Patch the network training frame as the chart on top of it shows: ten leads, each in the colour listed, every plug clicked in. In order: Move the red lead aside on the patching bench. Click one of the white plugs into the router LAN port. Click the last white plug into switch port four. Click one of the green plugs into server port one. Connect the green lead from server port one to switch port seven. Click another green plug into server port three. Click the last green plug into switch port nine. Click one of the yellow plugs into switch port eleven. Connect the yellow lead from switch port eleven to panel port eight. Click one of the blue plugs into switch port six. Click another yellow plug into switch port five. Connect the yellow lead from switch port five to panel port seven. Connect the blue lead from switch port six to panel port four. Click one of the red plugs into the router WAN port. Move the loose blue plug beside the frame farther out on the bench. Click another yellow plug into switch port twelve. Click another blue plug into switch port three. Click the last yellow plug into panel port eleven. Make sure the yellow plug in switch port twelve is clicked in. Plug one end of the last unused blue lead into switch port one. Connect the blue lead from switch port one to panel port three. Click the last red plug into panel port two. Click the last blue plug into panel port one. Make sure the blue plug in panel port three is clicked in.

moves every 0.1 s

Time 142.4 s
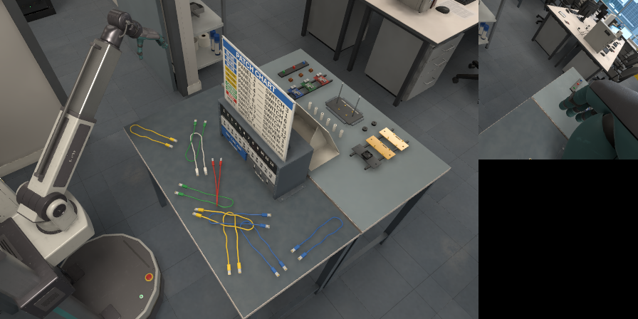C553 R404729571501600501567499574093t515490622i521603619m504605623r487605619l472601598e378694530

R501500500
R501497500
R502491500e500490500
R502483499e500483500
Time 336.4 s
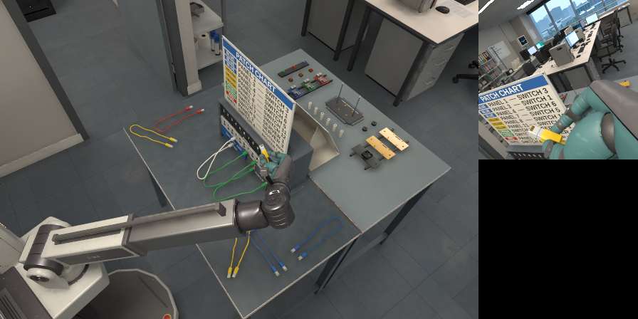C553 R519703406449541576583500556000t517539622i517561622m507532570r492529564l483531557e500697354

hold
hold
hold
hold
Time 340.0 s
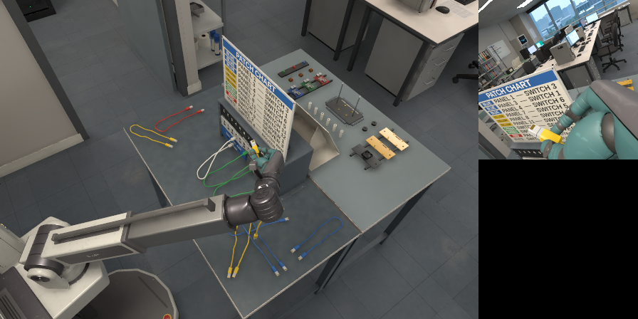C553 R513702410449541575583500556000t519538622i517561622m507532570r492529564l483531557e494696357

R452497529498499498500t500524488i504474490r499500498
R449497530498499499500t499516494i502483495l501500500
R449497529498498499500t499518492i503482494
R450496529498498499500t501521491i504478493r500500499
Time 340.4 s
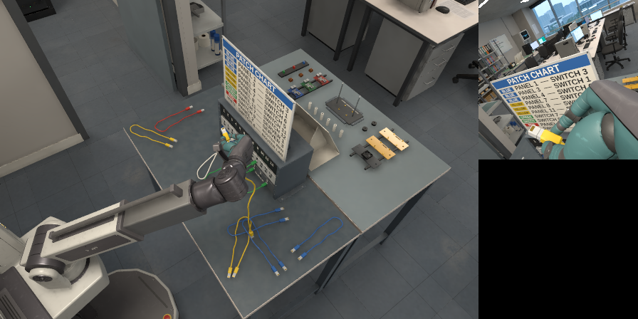C553 R488701424449545573582500557000t517537623i517561622m507532570r492529564l483531556e473695368

R451497531498499499500t502525488i504476491
R453498534t503527486i503472488
R456499537499501499500t504529485i502471488
R460501542499502499500i506472488
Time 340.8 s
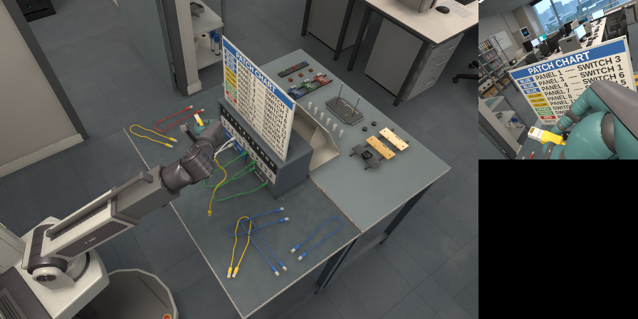C553 R467700439450547573582500557000t516538623i517560622m507532570r492529564l483531556e453694380

R463501545499503500500t504526487i504475490
R464502546499504500500t505529485i505472488
R464502546499505500500
R465502546500505500500
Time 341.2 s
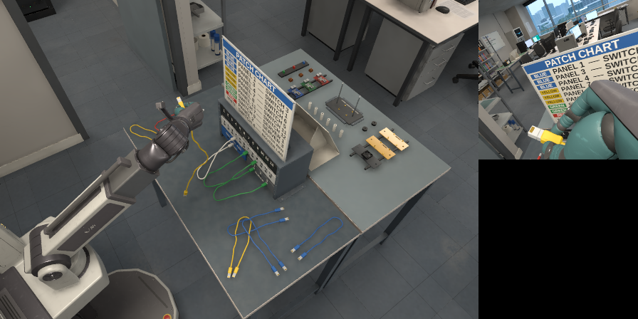C553 R451701459455549575586501551000t517538623i516560622m507532570r492529564l483531556e435695396

R465502546500505499500
R465503547499505499500
R465503547499505500500
R465503546499505500500
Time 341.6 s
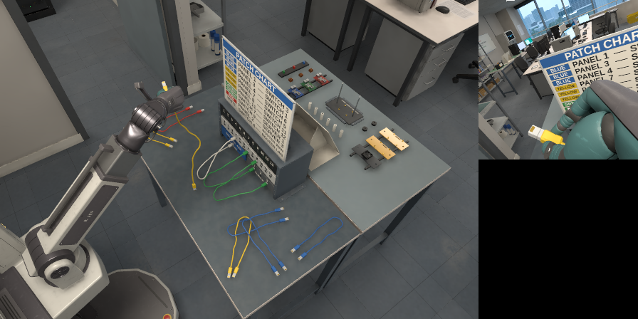C553 R437702477460550577589500546000t517538623i516560622m507532570r492529564l483531556e417697413

R467506544499505499500
R478521532496508498500
R492537517493510498500
R505547502491511497500
